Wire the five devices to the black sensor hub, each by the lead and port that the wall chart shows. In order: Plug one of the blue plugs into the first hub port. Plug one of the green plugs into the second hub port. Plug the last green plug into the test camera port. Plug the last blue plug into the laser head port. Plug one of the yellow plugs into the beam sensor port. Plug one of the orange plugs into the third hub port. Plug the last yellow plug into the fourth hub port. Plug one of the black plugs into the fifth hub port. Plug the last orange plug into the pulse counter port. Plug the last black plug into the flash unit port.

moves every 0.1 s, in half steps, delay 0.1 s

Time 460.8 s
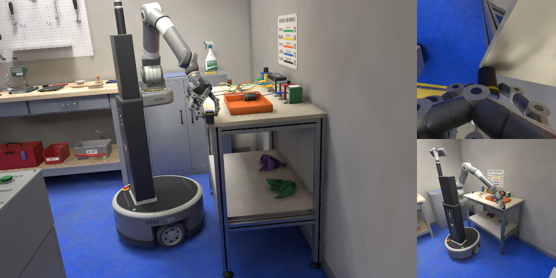C518 R491598639529585456591490540034t500474668i530451555m500531679r470450552e425482736

Rt500512495m500486498
hold
hold
Rt500509495
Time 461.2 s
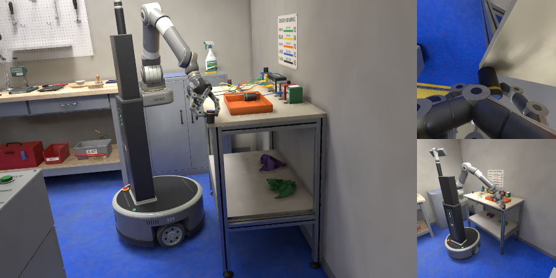C518 R491598639529585456591490540030t500479667i530451555m500533681r470450552e425482736

Rt500508495
Rt500507495
hold
hold
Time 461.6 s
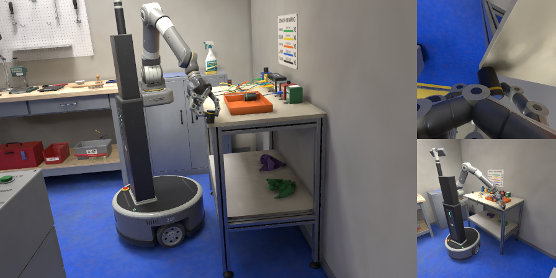C518 R491598639529585456591490540031t500479665i530451555m500533681r470450552e425482736

R501496501
R504492504
R511490509
R519488515
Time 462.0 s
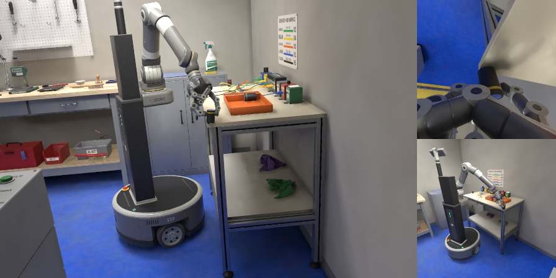C518 R492598640529585456591490540031t500479665i530451555m500533681r470450552e425482736

R527490524
R533494530
R534498531
R534500528
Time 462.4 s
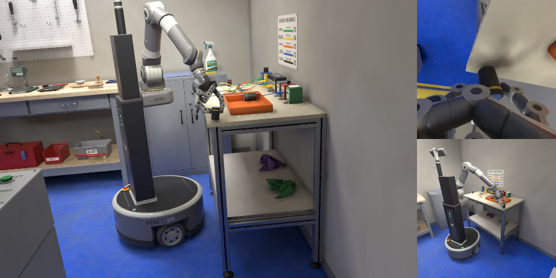C518 R498596645529585456591490540030t500480665i530451555m500533681r470450552e429481740

R530504524
R522506518
R511506512
R505506506
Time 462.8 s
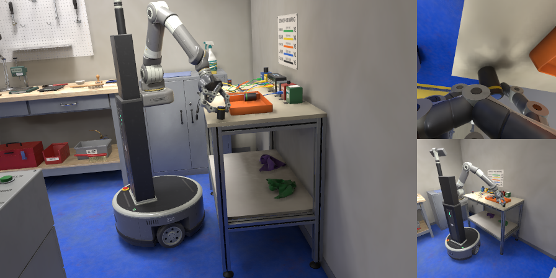C518 R504597650529585456591490540030t500480664i530451555m500533681r470450552e433481742

R503506503
hold
hold
R499500501
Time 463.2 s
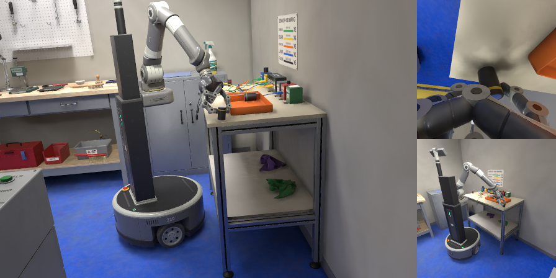C518 R504598650529585456591490540031t500479665i530451555m500533681r470450552e434481743

hold
hold
R497502500502500493500
R493504498505500487500
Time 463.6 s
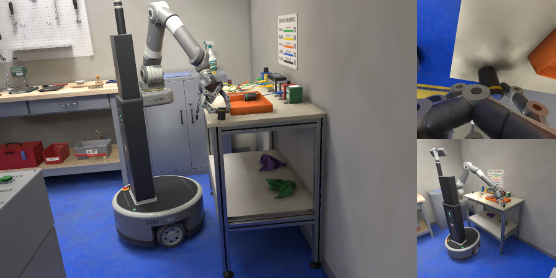C518 R504598651529585456591489540030t500479665i530451555m500533681r470450552e434481743

R492504497506500486500
R494504497506500486500
R496502498502498490500
hold
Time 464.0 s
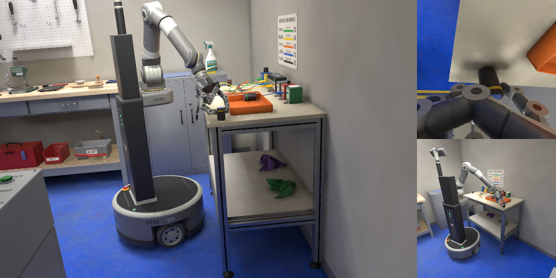C518 R503599650538583460589478539030t500480664i530451555m500533681r470450552e427481738

R500500500500500500500
hold
R500500500
Rt500487501m500507500
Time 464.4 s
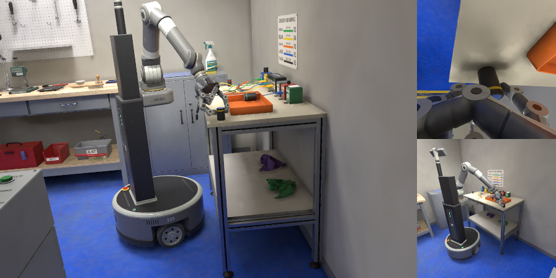C518 R503599650538583460589478539031t500479664i530451555m500533681r470450552e425481737

Rt500480504m500511499
Rt500484502m500508497
Rt500484500m500507497
R500500500t500494499m500503498
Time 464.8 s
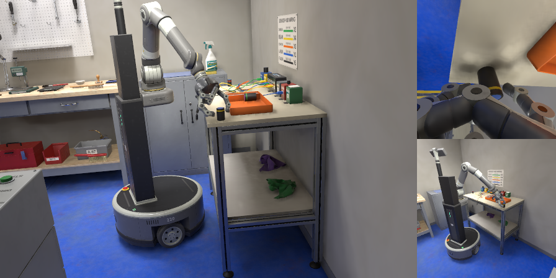C518 R503599650538583460589478539054t500463667i530451555m500541679r470450552e425481737

Rt500499500m500502499
Rt500503500
Rm500499500
Rt500502501
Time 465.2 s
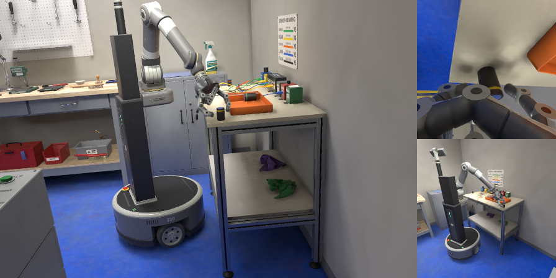C518 R503599650538583460589478539060t500460667i530451555m500543678r470450552e425481737

Rt500500501
Rt500500501
Rt500499501
Rt500499501
Rt500499501
R501494504t500499501
R498486510
R492470515
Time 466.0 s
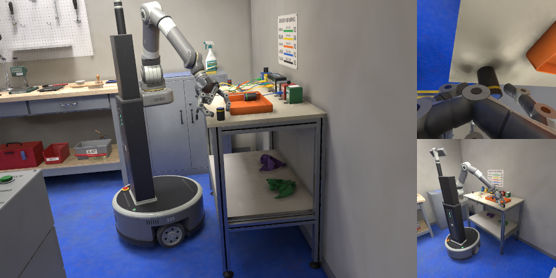C518 R503598651538583460589478539060t500459669i530451555m500542678r470450552e425481738

R487456518
R482440528
R484430539501502501500e482468566
R494436546510512507500e506472568
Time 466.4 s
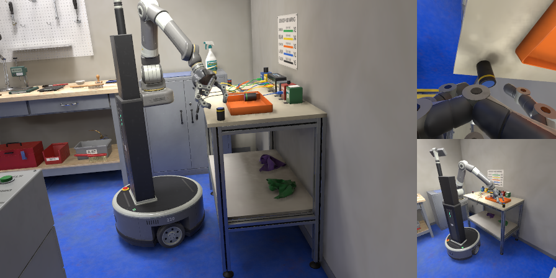C518 R500587656538583459589478539060t500459669i530451555m500542678r470450552e421476746

R505452550519524512500
R511468541523532516500
R509478533525536518500
R506484527524532514500
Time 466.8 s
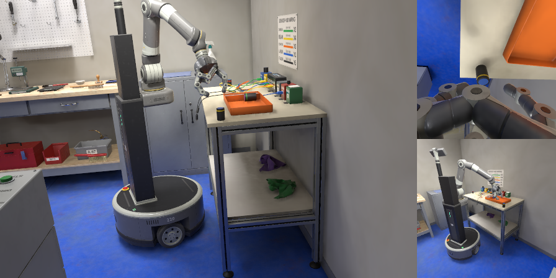C518 R500578666523591465597482519060t500459669i530451555m500542678r470450552e424472757

R505490523521524511500
R502494520512516508500
R502498514506508503500
R500498508
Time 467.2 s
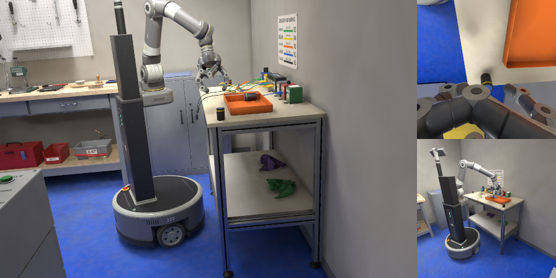C518 R501576671512596473599487501060t500459669i530451555m500542678r470450552e428473756

R499498501501500501500
hold
hold
Ri500533473m500501500r500537472
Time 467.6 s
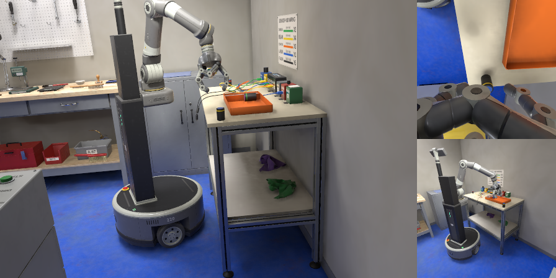C518 R500575672512596474599488500060t500459669i530451555m500542678r470450552e428473756

Rt500493504i500509487m500507502r500512485
Rt500478509i500496535m500523504r500495531
Rt500463509i500518594m500537502r500513591
Rt500458503i500584625m500539498r500574627
Ri500664578m500526496r500655590
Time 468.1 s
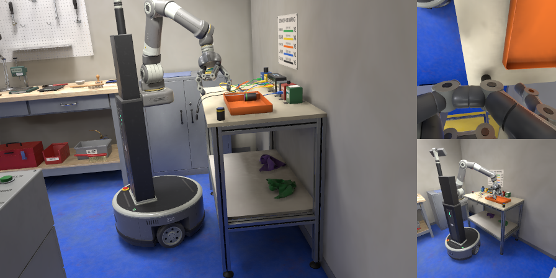C518 R500575672512596474599488500117t500432679i530448618m500572682r470445611e429473756

Rt500482497i500660514r500668519
Ri500601475
hold
R498500504t500505500i500513489m500496500r500514489
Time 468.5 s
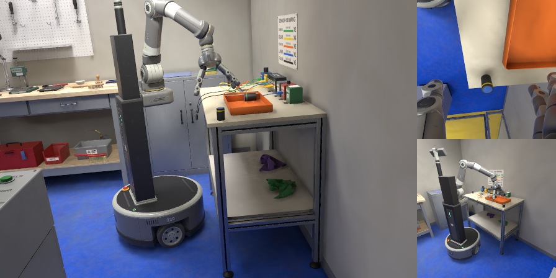C518 R500575672512596474599488500152t500406676i530616664m500590678r470617664e429473756

R498502524t500513500m500488500
R497502549500502500500r500502498
R494504573500508500500t500508498m500490499
R491508590503514500500t500507499m500490499
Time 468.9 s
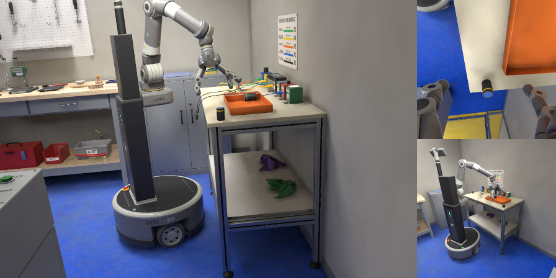C518 R500576679512596474599488499136t500419677i530624657m500578679r470624658e427472760

R488512599504520499500t500507499m500490499
R488512599506526500500t500507500m500489500
R489512597506528500500t500507500m500488500
R489514597506528500500t500507500m500487500
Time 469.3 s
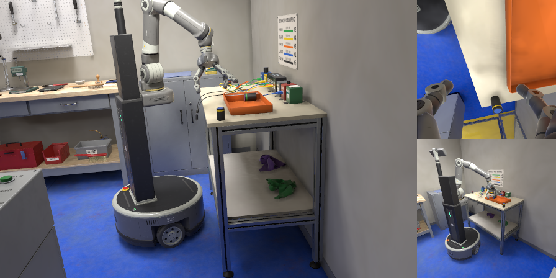C518 R497578701508596475597487481115t500427676i530624657m500565678r470622659e422468772

R488514599506530500500t500508500m500488500
R488514599507530499500t500509500m500488500
R489514597506528497500t500509500m500488495
R488512596506528497500t500509500m500488490
